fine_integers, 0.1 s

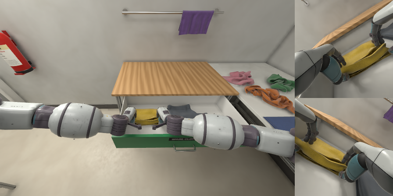R 700 -87 48, 25 9 -96, 96 6 26, 33, tips 21 31 153, 30 85 154, 6 84 154. L 698 99 48, 25 -7 -97, -97 3 -25, 34, tips 22 -30 153, 30 -85 154, 6 -84 154. Base. Head 0 42. Camera 237 0 671, 74 0 -67, 0 -100 0
70015,-8730,4777,20436,21884,3656,3282,2123,3126,15304,2979,8464,15446,580,8432,15441,69796,9916,4837,-20773,21515,-3443,3365,2206,-3047,15304,2985,-8465,15449,575,-8438,15444,0,0,0,9,7313

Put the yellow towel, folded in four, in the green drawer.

69779,-8736,4714,20438,21886,3649,3063,2135,3207,15290,2989,8287,15465,581,8380,15438,69600,9919,4751,-20776,21513,-3439,3052,2126,-3236,15321,2985,-8278,15454,577,-8368,15438,-5,0,0,9,7292
